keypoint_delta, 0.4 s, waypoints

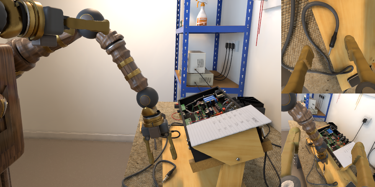R -123 -18 543, 59 7 80, 81 -1 -59, 100. L 74 397 714, 25 97 -8, 96 -26 -10, 62. Camera 478, 0 24 97, 100 0 0

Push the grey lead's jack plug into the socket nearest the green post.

R500500500500500500500500500 L516551484487504502516497499
